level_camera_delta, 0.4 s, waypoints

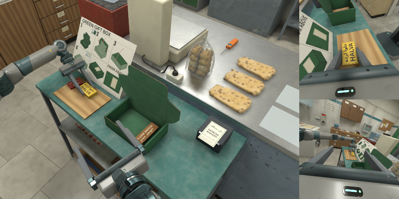R -144 588 381, -55 13 82, 81 -14 57, 128. L -330 903 894, 54 64 -55, -71 0 -70, 55. Base. Camera 933, 0 74 67, 100 0 0

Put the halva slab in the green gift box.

R500500500500500500500 L501479499500500500490 B500500500
